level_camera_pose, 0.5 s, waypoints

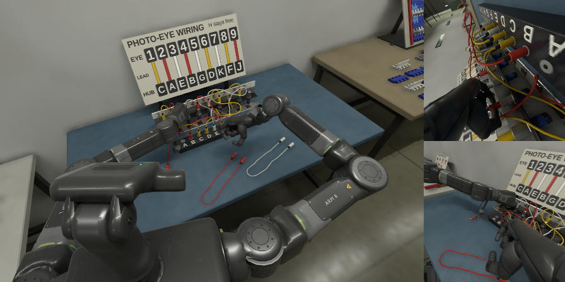R 29 622 552, -32 88 -34, -73 0 68, 12, tips 17 28 106, 17 67 108, 6 43 74, -10 41 66, -21 39 60. L -208 665 794, -50 33 80, -85 0 -53, 5, tips 16 -32 107, 18 -58 109, 7 -46 63, -10 -44 56, -22 -42 50. Base. Camera 785, -4 74 67, 100 6 0
R507655388468588466427500568012t500500500i500500500m500500500r500500500l500500500 L448666448450533580415500447005t500500500i500500500m500500500r500500500l500500500 B500500500

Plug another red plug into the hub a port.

R507655388468588466426500568012i499500500r500500499 L452663442450536579416500446011t501503500i499494500m500501508r500503507l500502506
